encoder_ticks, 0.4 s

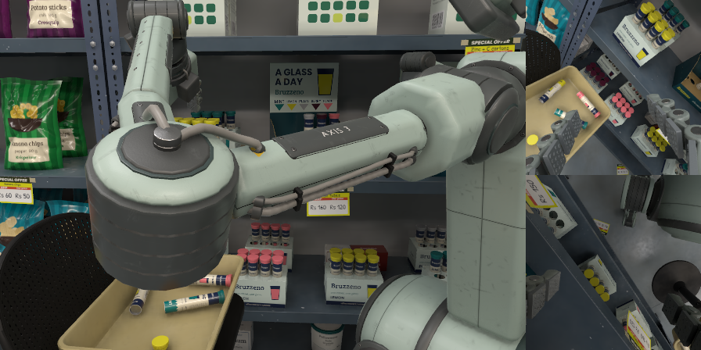R joints 72 63 -57 138 -83 107 -106, 356 -215 791, 0 0 -100, 0 100 0, 116. L joints 14 83 10 121 -81 63 51, 534 306 931, 64 -44 -63, 7 -78 62, 82. Torso joints 218. Camera -111 674 1028, 72 -64 -26, -67 -75 0
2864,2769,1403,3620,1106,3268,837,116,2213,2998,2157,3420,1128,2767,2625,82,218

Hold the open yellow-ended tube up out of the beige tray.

2865,2768,1404,3619,1108,3269,837,116,2173,2947,2102,3390,1045,2715,2779,39,217
